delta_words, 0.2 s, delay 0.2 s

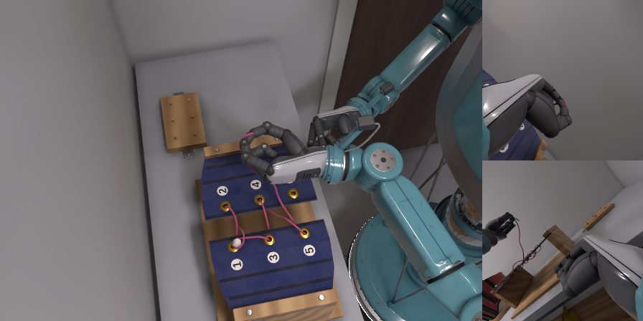R 153 862 539, -21 0 -98, -98 -1 21, 0, tips 21 44 80, 18 47 124, 6 44 74. L -10 646 447, -74 -10 66, 67 0 74, 0, tips 18 -38 107, 19 -49 107, 7 -45 63. Base. Camera 1674, -2 85 52, 100 3 0

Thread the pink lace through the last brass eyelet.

R right 0t500500500i500501500m500500500 L right 12 down 50 near 23 tipnear 12 ccw 1 tipright 13t502483489i504515488m500500500
